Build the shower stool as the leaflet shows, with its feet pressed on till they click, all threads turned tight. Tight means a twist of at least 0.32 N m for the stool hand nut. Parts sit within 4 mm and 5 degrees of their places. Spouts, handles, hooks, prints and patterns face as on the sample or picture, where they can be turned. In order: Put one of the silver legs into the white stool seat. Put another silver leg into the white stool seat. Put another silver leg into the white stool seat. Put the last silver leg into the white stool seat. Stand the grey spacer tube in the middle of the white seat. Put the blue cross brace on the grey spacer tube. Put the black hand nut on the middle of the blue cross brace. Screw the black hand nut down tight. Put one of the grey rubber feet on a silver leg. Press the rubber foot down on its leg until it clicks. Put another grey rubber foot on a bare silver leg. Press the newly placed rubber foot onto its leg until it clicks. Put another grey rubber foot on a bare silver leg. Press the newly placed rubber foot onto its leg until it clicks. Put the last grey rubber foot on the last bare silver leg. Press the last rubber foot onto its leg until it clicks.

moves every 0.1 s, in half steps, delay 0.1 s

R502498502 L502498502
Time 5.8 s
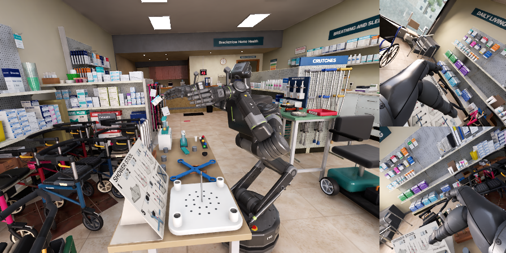C516 R477526511459533415409486539096t515488623i521606624m504606625r487607622l472604602e502529616 L506522437404520517519511597096t515512623i521394624m504394625r487393622l472396602e589575414

hold
Ri501500500r500489501l500498501
Ri502500500m501500500r500458494l502476507
Rm502500500r502436467l506446496
Rm502500500r503448447l507438468
Ri501500500r502475456l504461454
Rl502488462
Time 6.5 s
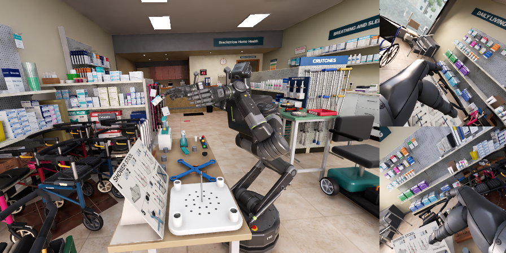C516 R477526511459533415409486539096t515488623i523606624m506606625r490540581l478542588e502529616 L506522437404520517519511597096t515512623i521394624m504394625r487393622l472396602e589575414

hold
Rr500501495l501500494
R504492501r500500498l500500498 L504492503e495502505
R505480503r500500498e497502495 L505480503e482504517
R505466503500500502500r500500498e497498493 L505466503500500502500e476500526
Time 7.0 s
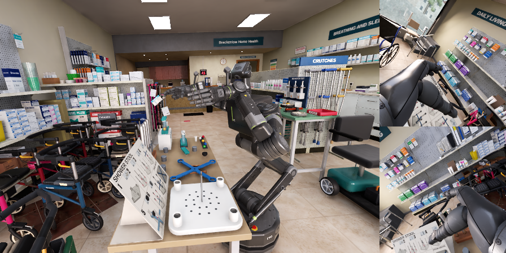C516 R477525511459533415409486539096t515488623i524605624m506606625r490540568l479539560e502529616 L506521437404520517519511597096t515512623i521394624m504394625r487393622l472396602e587575415

R504456503r500500498e499488494 L504454503e475492532
R504444503e503474495 L504444503e475478534
R504442503r500501499e505470497 L504444503e477472532
R502452502e505470497 L502452502e484474527
R500454500e505468497 L500454500e487472526
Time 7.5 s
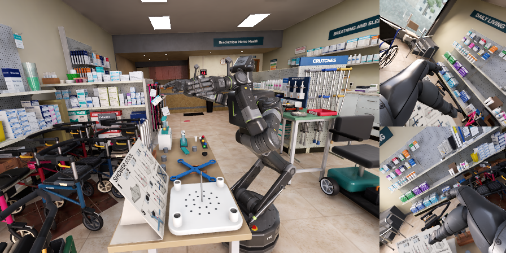C516 R477512512459533415409486539096t515488623i524605624m506606625r490540566l478539560e502523615 L507508438403520517520512597096t515512623i521394624m504394625r487393622l472396602e581570423

R500458500e504468499 L500456500e493472523
R502454500e504466499 L500456500e493470523
R502456502e504466499 L502456502e491470523
R502458502e504468499 L502456502e489470522
R500458502e502468498 L500458502e489470522
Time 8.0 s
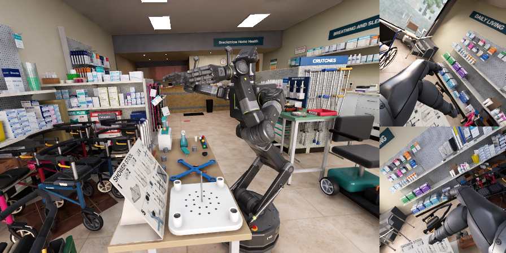C516 R477501511459533415409486539096t515488623i524605624m506606625r490540566l478539560e504514614 L507497438403520517520512597096t515512623i521394624m504394625r487393622l472396602e579562429

R500460500e502470498 L500462500e491472523
R500460500e503470496 L500462500e491472525
R502460500e501470496 L502458500e486472528
R502460500e501470496 L502458502500500500500e484472531
R502468502e500474498 L502466502e485478534
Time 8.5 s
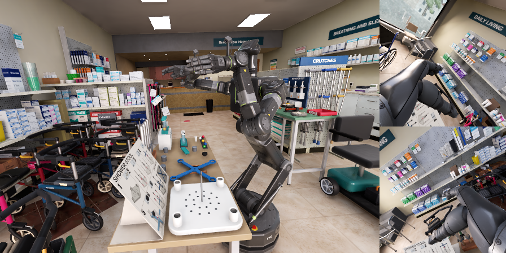C516 R477491511459533415409486539096t515488623i524605624m506606625r490540566l478539560e504506613 L506487437403520517520512597096t515512623i521394624m504394625r487393622l472396602e575555436

R502480502e498488498 L500480502e485492536
R502492502500500498500e499500496 L502492500e484502529
R502498500 L502498500
hold
hold
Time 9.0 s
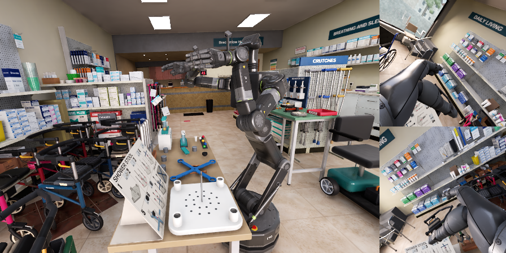C516 R476489511459534415409487539096t515488623i524605624m506606625r490540566l478539560e504505613 L506484437404520517520511597096t515512623i521394624m504394625r487393622l472396602e573554441

hold
L506510499495506497500t500496501i500504501m500504500r500505500l500503502
L509524498487514491500t500490501i500510501m500510500r500510500l500507504
L513540496482522488500t500489501i500512501m500512500r500512500l500509504
L515550495480528488500t500487500i500512500m500512500r500512500l501509504
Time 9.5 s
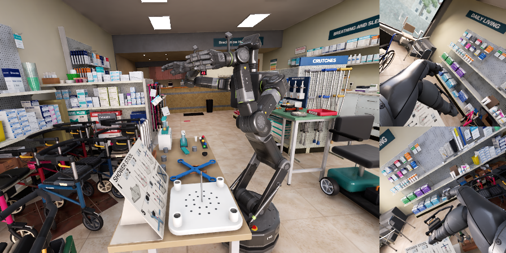C516 R477488511459533415409487539096t515488623i524605624m506606625r490540566l478539560e504505613 L507488437406525522526516595089t515505624i521402626m504400625r488400622l472400605e578557438

L517560495476530489500t500488500i500511500m500512500r500512500l501508503
L517564497473530491500t500488500i500511500m500512500r500512500l500509502
L516566501473528491500t500487500i500511500m500512500r500512500l500512502
L515570505473528491500t500488500i500511500m500512500r500512500l500514501
L516576509473528493500t500490500i500512500m500512500r500512500l500512500
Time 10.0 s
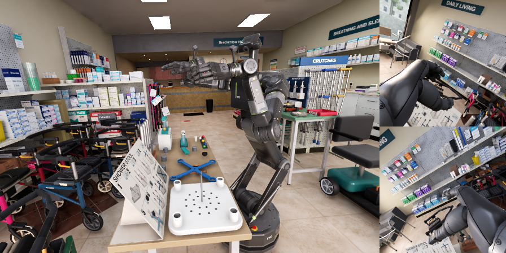C516 R477488511459534415409487539096t515488623i524605624m506606625r490540566l478539560e504505613 L511505437416540538551532580053t515487624i521419626m504419625r488419622l472416609e596568435

L516582511473528493500t500491500i500512500m500512500r500512500l500511500
L518588514471528492500t500491500i500513500m500512500r500512500l500511500
L517594518469526490500t500490500m500511500r500511500l500511500
L516600520469526490500t500490500i500506500m500505500r500505500l500505500
L515602519471526490500t500497499i500503499r500503500l500504500
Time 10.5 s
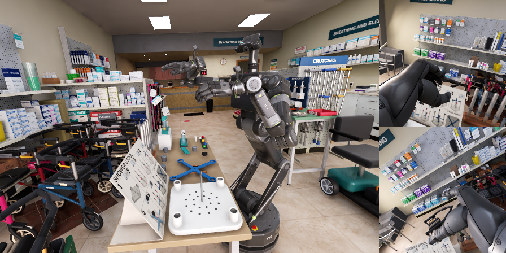C516 R477488511459534415409487539096t515488623i524605624m506606625r490540566l478539560e504505613 L515529440430557544571545555020t515472625i521437626m504437626r488437622l472435610e616576435

L513602517473526491500t501484495i500511497m500505498r500501500
L513604517471528490500t500498500i500501500m500502500
L513606517471528490500t501487496i500506498m500504498
L511604514471528490500t499506503i500496502m500499501e539504508
L510598512473526493500t499504502i500497501
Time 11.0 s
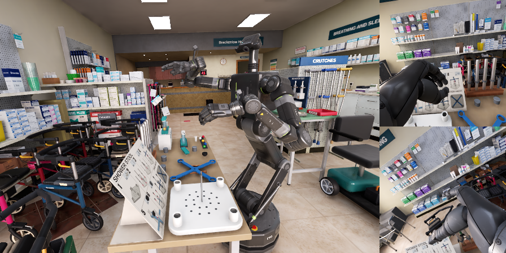C516 R477488511459534415409487539096t515488623i524605624m506606625r490540566l478539560e504505613 L519557444446573543584548524003t516460622i521444624m504441624r488439622l472437610e630578437

L508586512475522493500
L506566509481516494500
L507542507487512495500
L504520503492506498500
hold
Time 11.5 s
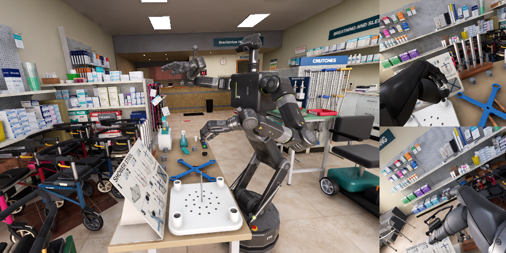C516 R477488511459534415409487539096t515488623i524605624m506606625r490540566l478539560e504505613 L521575446457582537589546502012t515466625i521440625m504440625r488439622l472437610e633578438

hold
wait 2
L502496502
L501494504
hold
hold
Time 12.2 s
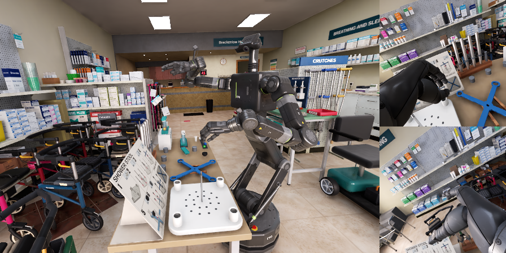C516 R477488511459533415409487539096t515488623i524605624m506606625r490540566l478539560e504505613 L521575446457583536589546502012t515466625i521440625m504440625r488439622l472437610e633578438

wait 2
R502502498496498497500
R505506493493494495500
R511512486490490488500
R516516481487486483500e499510504
R521520476482482476500e501508506
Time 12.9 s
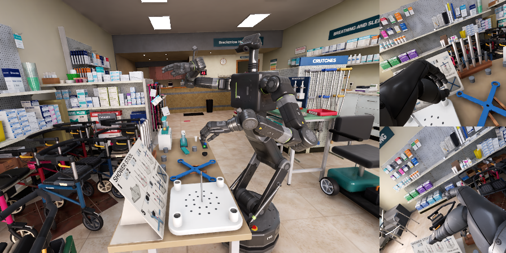C516 R479491508467531411406496533096t515488623i524605624m506606625r490540566l478539560e504507613 L521575446457583536589546502012t515466625i521440625m504440625r488439622l472437610e633578438

R526522473478478469500e502510513
R533524470473476462500e501516506
R539524469468474455500e500524508
R545522468463472448500e500522510
R551518469461472441500e502526513
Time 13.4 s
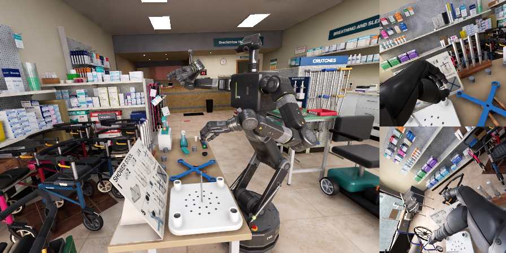C516 R489496499496513401407536509096t515488623i524605624m506606625r490540566l478539560e504511615 L521575446457582536589546502012t515466625i521440625m504440625r488439622l472437610e633578438

R554510474456470432500e504526513
R557500479454470424500e504532513
R554494486452472415500e505530515
R550482494451472409500e506528520
R540470502448472400500e507534516
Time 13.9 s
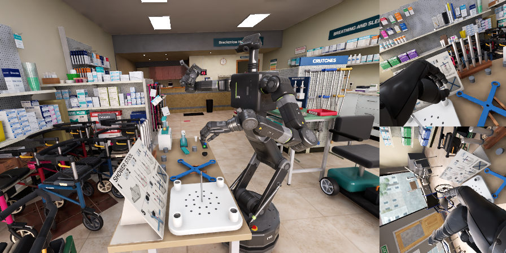C516 R503494494513467407454582465096t515488623i524605624m506606625r490540566l478539560e505519619 L521575446457582536589546502012t515466625i521440625m504440625r488439622l472437610e633578438

R528460512446474393500e508536520
R512454521447474389500e510534522
R496450532445474385500e511534518
R475450542442474382500e513534519
R455456550440476380500e514538523
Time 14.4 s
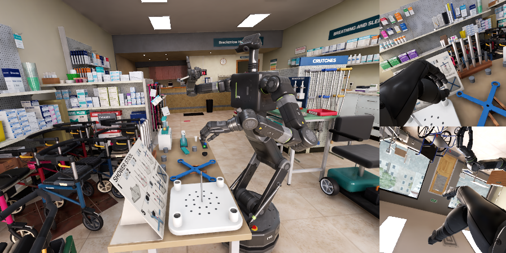C516 R503482501475430433545553428096t515488623i524605624m506606625r490540566l478539560e507528624 L521575446457582537589546502012t515466625i521440625m504440625r488439622l472437610e633578438

R435462559440478380500e514536521
R422476566438478382500e515536519
R406494575433480385500e516532520
R396512581429486386500e516530520
R393532585430490392500e517528518
